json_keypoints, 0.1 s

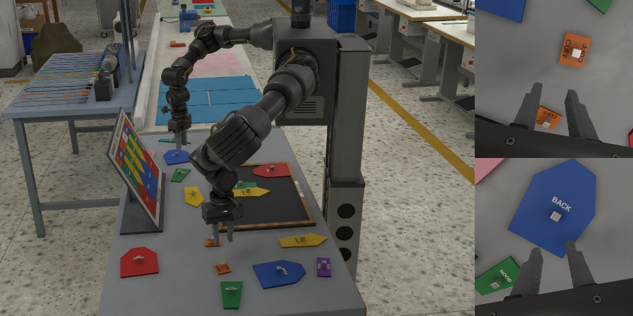R 501 -308 72, -1 0 -100, -42 -91 0, 31. L 289 389 71, 0 0 -100, 93 37 0, 31. Base. Camera 189 1720 955, 4 -91 -42, -100 -3 -2
{"right": {"points": [501.6, -307.7, 192.5, 511.5, -284.6, 72.4, 490.3, -330.8, 72.5]}, "left": {"points": [289.2, 388.6, 191.0, 313.0, 398.1, 71.0, 265.7, 379.1, 71.0]}, "base": [0.0, 0.0, 0.000]}

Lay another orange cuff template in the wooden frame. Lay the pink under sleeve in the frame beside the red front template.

{"right": {"points": [565.3, -320.8, 188.3, 570.9, -296.4, 68.3, 560.3, -346.1, 68.4]}, "left": {"points": [290.5, 422.8, 179.8, 314.3, 432.2, 59.8, 266.9, 413.4, 59.8]}}
